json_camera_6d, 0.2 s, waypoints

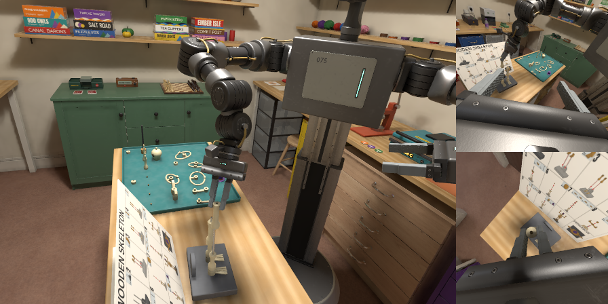R -28 135 718, -20 98 0, -95 -20 23, 20. L 363 11 610, -82 -5 57, 55 -34 76, 110. Base. Camera 726, 8 -89 -45
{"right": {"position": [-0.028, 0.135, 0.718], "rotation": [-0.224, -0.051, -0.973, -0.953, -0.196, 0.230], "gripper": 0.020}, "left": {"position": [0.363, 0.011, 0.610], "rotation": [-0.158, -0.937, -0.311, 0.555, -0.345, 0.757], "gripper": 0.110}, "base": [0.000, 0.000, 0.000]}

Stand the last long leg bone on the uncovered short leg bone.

{"right": {"position": [-0.030, 0.143, 0.719], "rotation": [-0.224, -0.054, -0.973, -0.953, -0.196, 0.231], "gripper": 0.010}, "left": {"position": [0.363, 0.011, 0.610], "rotation": [-0.158, -0.937, -0.311, 0.555, -0.344, 0.757], "gripper": 0.110}, "base": [0.000, 0.000, 0.000]}
